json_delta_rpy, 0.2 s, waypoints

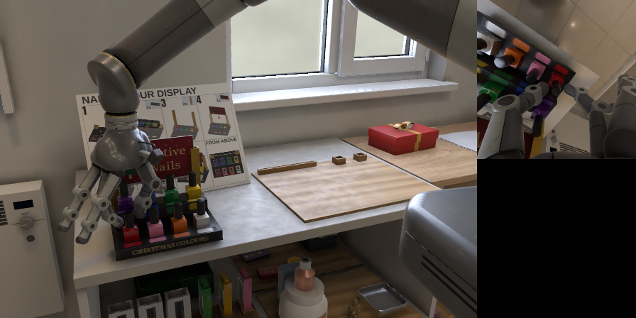R 523 515 883, -2 4 -100, -61 79 4, 28, tips 0 -27 176, 30 115 165, 0 24 178, -30 116 164. Camera -232 450 1260, 92 -20 -34, -21 -98 -1

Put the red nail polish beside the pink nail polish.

{"arm": {"position": {"x": -0.7, "y": -0.4, "z": 5.2}, "grip": 0.18, "thumb": {"thumb_x": 0.0, "thumb_y": 0.9, "thumb_z": 0.7}, "index": {"index_x": 0.0, "index_y": 8.7, "index_z": -7.3}, "middle": {"middle_x": 0.0, "middle_y": 0.9, "middle_z": -0.1}, "ring": {"ring_x": 0.0, "ring_y": 7.8, "ring_z": -6.3}}}
